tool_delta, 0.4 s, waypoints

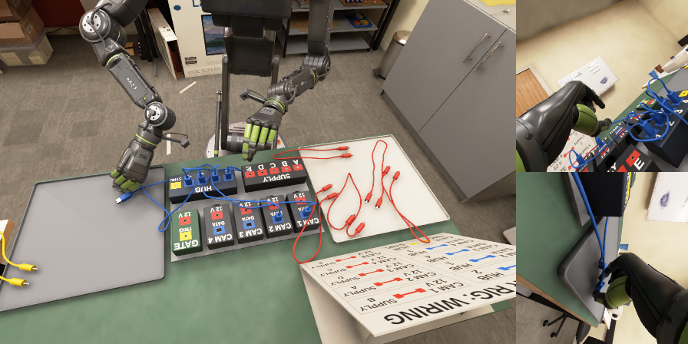R -357 607 365, -75 65 -14, 19 1 -98, 12, tips 15 28 124, 15 66 126, 7 44 74, -10 40 66, -21 39 59. L -1 477 375, -25 60 -76, 26 80 54, 12, tips 15 -27 124, 15 -66 125, 6 -43 74, -10 -41 66, -21 -39 59. Base. Camera 625, 4 82 56, 100 -5 0

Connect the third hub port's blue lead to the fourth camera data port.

R500500500500500500491t500506500i501491500m500500500r500500500l500500500 L500500500500500500501t500500500i500500500m500500500r500500499l501501499 B500500500
